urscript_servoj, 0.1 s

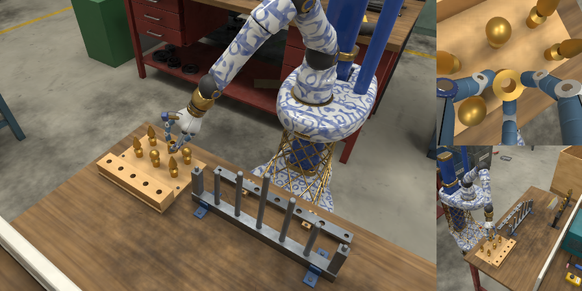R joints 8 38 -25 110 5 8 122, 522 -308 67, 30 -41 -86, -87 -50 -6, 30, tips 0 -26 147, 19 12 147, -17 10 145. Torso joints 485. Base. Camera 1081 213 777, -61 -38 -69, -53 85 0
servoj([0.1329, 0.6585, -0.4436, 1.9234, 0.0882, 0.1330, 2.1275])
rq_move(201)
set_thumb([0.000, -0.026, 0.147])
set_index([0.019, 0.012, 0.147])
set_middle([-0.017, 0.010, 0.145])
set_torso([0.485])
set_base([0.000, 0.000, 0.0000])

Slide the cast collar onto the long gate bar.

servoj([0.1221, 0.5379, -0.4269, 1.9273, 0.0160, 0.2417, 2.1019])
rq_move(228)
set_thumb([0.000, -0.015, 0.143])
set_index([0.008, 0.002, 0.141])
set_middle([-0.010, 0.004, 0.141])
